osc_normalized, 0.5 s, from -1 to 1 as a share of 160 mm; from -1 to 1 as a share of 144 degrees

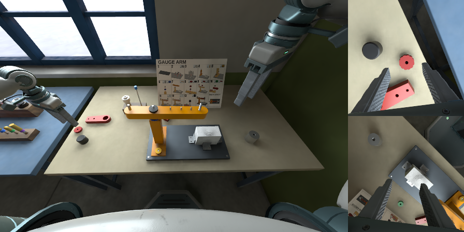R 429 -239 304, 0 -1 -100, -58 82 0, 57. L 495 549 78, 0 0 -100, 29 96 0, 66. Base. Head 0 50. Camera 131 1 565, 64 0 -77, 0 -100 0

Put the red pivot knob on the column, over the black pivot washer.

[0.000, 0.000, 0.000, 0.000, 0.000, 0.000, 0.12, 0.005, 0.003, -0.133, 0.000, 0.001, 0.148, -0.03, 0.000, 0.000, 0.000, 0.000, 0.000]
